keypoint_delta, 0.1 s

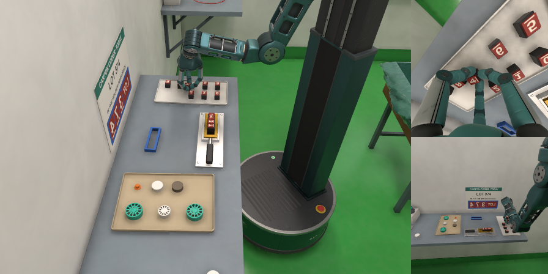R -57 831 1153, 0 100 0, 25 0 -97, 11, tips 0 -18 152, 4 2 151, -17 10 152. Base. Camera 857, 0 70 72, 100 0 0

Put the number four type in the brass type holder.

R500500500503500489497500511t500509496i491495494m512493494 B500500500
